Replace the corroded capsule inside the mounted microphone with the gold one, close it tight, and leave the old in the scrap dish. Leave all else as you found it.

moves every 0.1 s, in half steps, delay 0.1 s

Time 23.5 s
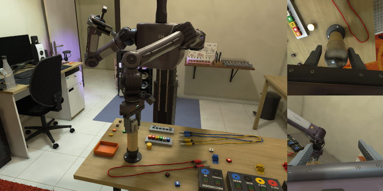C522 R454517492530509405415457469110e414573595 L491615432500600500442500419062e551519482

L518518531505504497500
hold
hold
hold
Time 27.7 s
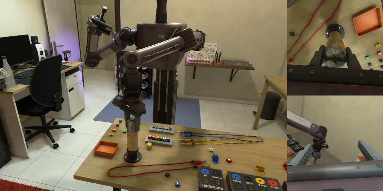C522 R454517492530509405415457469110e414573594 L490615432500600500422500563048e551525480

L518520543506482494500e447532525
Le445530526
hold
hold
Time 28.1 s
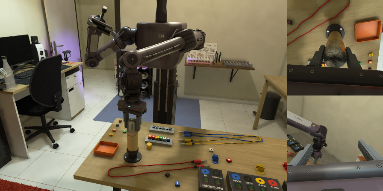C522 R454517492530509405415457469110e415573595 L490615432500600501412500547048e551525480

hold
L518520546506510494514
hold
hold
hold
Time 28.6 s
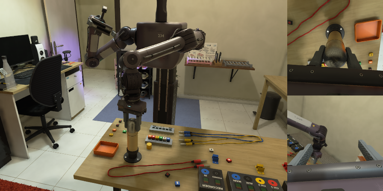C522 R454517492530509405415457469110e415573595 L490615432500600501412500548048e551525480

hold
L516522547
hold
hold
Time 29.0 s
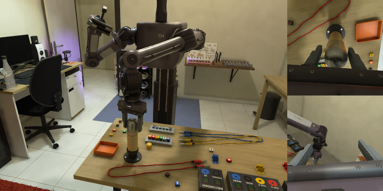C522 R454517491530509405415457469110e415573595 L491614431500600500412500548062e551525480

L517520549507524496500
L519522547507550496500
L518522546507578496500
L517520541508602497500
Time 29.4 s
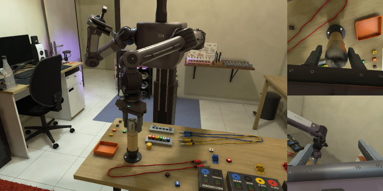C522 R454517492530509405415457469110e415573595 L491614431500600500421500561062e551524480

L518520539508612497500
L519520540508616497500
L519520540508616497500e451526520
L521520536508616497500e451540517
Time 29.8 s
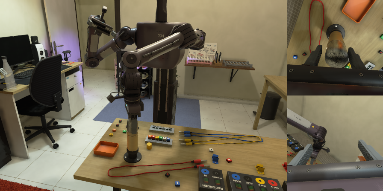C522 R454517492530509405415457469110e415573595 L490614431500600500488500599062e550519481

L521522536508616497500e451546517
L520522535508616497500e452542514
L520520535506616498500e453542519
L518520536506616498500e451540520
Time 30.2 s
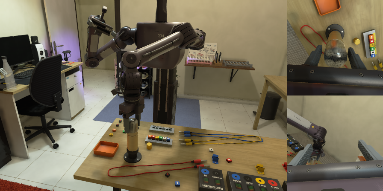C522 R454517492530509405415457469110e415573595 L491615431500600501568499574062e550519481

L521522536507616496500e448540519
L519520537507616496500e448540519
L519520537508614497500e455540515
L521520536508614497500e455544515
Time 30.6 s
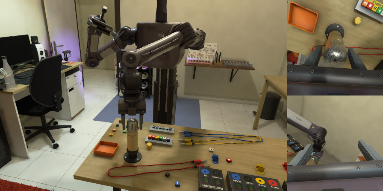C522 R454517492530509405415457469110e415573595 L490614431501600500600499496062e549519482

L520520535508616497500e451542517
L521522536508616497500e451540520
L519520537508616497500e453540516
L521520536508616497500e455540515
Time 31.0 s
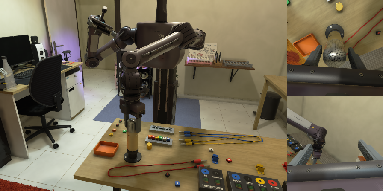C522 R454517492530509405415457469110e415573595 L490614431501600500562500422062e550519482

L521522536508616497500e453544516
L519522537508616497500e453542516
L519522537508604497500e451536520
L520520535507586496500e449530521
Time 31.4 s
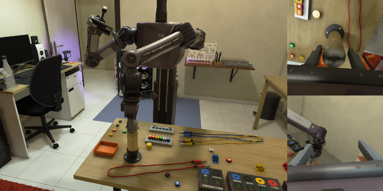C522 R454517492530509405415457469110e415573595 L490614431500600500481500402062e550519481

L520520535507558496500e453534516
L522518534505528497500
hold
hold
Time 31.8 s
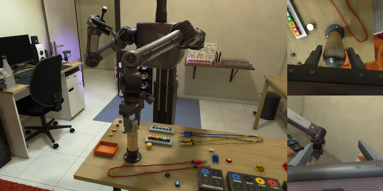C522 R454517492530509405415457469110e415573595 L490614431500600500441500419062e550517482

hold
L518520531507502496460
L518520531507502496460
L519520533505502497460
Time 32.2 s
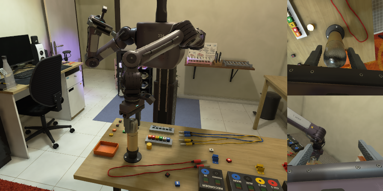C522 R454517492530509405415457469110e415573595 L491614431500600500441500419062e550517482

hold
hold
L519520530506504494460
L519520530506504494490
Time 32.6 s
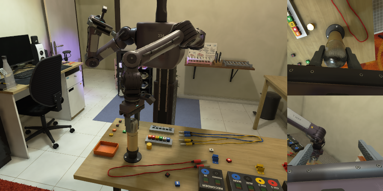C522 R454517492530509405415457469110e415573595 L491615432500600501441500419048e550518482

L519520530504504495490
L519520530506504494490
hold
hold
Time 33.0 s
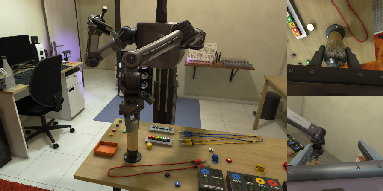C522 R454517492530509405415457469110e415573595 L491615432500600500442500419048e550518482

hold
L519520533506488494500
L520520535506462494500
L519520537506434494500
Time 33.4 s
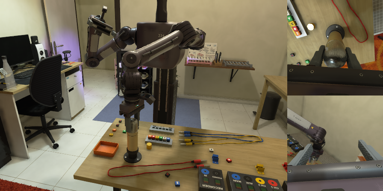C522 R454517492530509405415457469110e415573595 L491615432500600500449500414048e550519482

L519520540505410492500
L516522544505398492500
L516522544505394492500
L516522544505394492500e446548523
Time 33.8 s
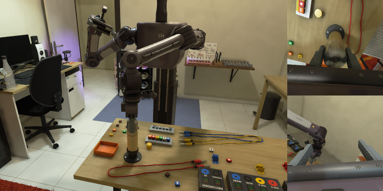C522 R454517492530509405415457469110e415573595 L491615432500600500509500400048e550523481

L516522544505396492500e445536526
L517522544505396492500e447532525
L517522544505394492500e447532525
L517522544505394492500e447534525
